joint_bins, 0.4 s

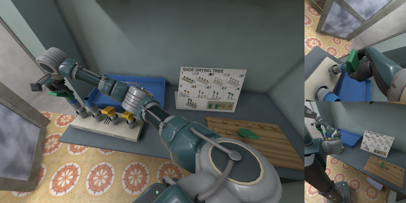R joints 70 4 -45 65 39 -78 -4, 710 62 1088, 13 -14 -98, 75 66 1, 42, tips 15 19 124, 23 75 125, 6 75 125, -10 43 56, -22 42 51. Torso joints 757. Base. Head -37 48. Camera 118 -49 1476, 53 -40 -75, -60 -80 0

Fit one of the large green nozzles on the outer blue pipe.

128 128 128 129 128 128 128 154 126 108 131 129 142 129 128 141 130 128 128 129 128 127 129 128 128 128 128 128 128
